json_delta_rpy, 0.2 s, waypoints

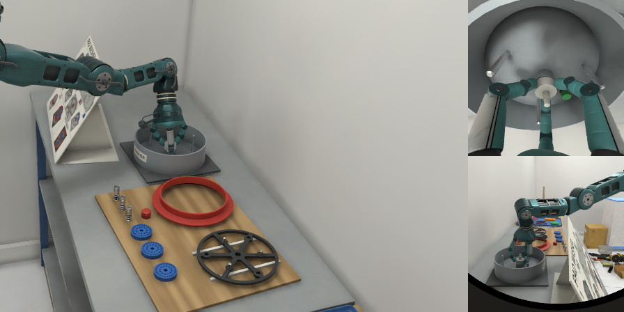R 630 223 57, 19 14 -97, 20 96 18, 33, tips 0 -26 152, 21 12 152, -21 12 152. Base. Camera 75 -1301 945, 40 78 -49, 91 -39 13

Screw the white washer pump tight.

{"arm": {"position": {"x": 0.0, "y": 0.2, "z": 0.0}, "rotation": {"roll": 0.0, "pitch": 0.0, "yaw": 1.8}, "grip": 0.13, "thumb": {"thumb_x": 0.0, "thumb_y": 1.0, "thumb_z": -0.5}, "index": {"index_x": -1.0, "index_y": -1.0, "index_z": -0.5}, "middle": {"middle_x": 1.0, "middle_y": -1.0, "middle_z": -0.5}}, "base": {"forward": 0.1, "left": 0.0, "turn_left": 0.0}}
